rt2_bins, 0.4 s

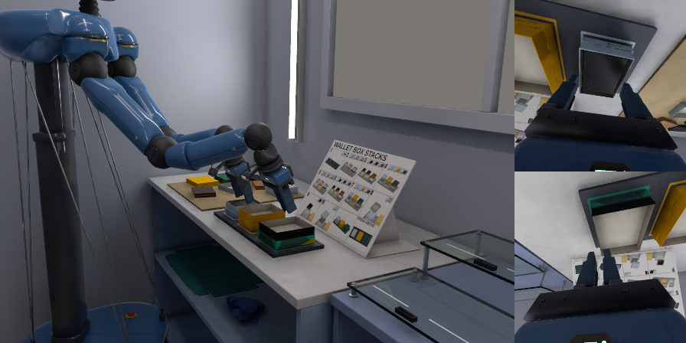R 685 -469 134, 40 17 -90, -42 91 -1, 16. L 564 -146 76, 27 13 -95, -42 91 0, 78. Base. Camera 547 -1752 513, 4 98 -21, 100 -4 1

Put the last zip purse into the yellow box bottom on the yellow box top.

0 106 178 129 130 128 147 104 126 172 149 130 125 119 44 128 128 128
